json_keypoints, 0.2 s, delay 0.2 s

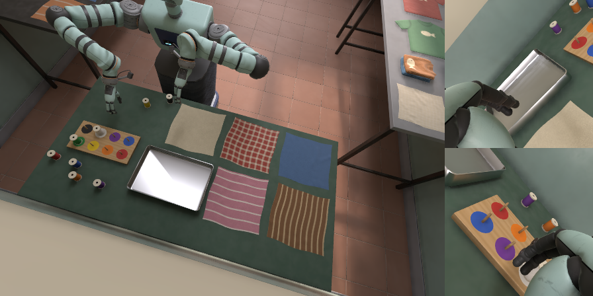R 566 -140 885, 1 0 -100, 100 6 1, 49, tips 12 9 105, 17 70 105, 3 70 105. L 485 161 1014, 0 0 -100, -100 0 0, 81, tips 13 10 103, 18 -89 104, 3 -89 105. Base. Camera 1029 430 1754, -42 -4 -91, -26 96 8
{"right": {"points": [564.1, -139.4, 1004.5, 531.2, -141.6, 884.1, 600.1, -137.5, 885.0], "thumb": [12.3, 8.6, 104.8], "index": [17.4, 70.2, 105.4], "middle": [3.3, 70.2, 105.5]}, "left": {"points": [485.6, 160.7, 1133.6, 435.1, 160.6, 1013.7, 535.7, 160.7, 1013.5], "thumb": [12.7, 10.3, 103.3], "index": [17.8, -89.0, 104.3], "middle": [3.4, -89.5, 105.3]}, "base": [0.0, 0.0, 0.000]}

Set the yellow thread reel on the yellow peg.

{"right": {"points": [501.6, -93.2, 996.4, 467.6, -97.3, 876.3, 536.3, -89.9, 876.5], "thumb": [12.4, 8.3, 104.7], "index": [17.4, 70.4, 105.4], "middle": [3.4, 69.6, 105.5]}, "left": {"points": [485.8, 160.8, 1133.4, 435.2, 160.7, 1013.6, 535.8, 160.8, 1013.3]}}
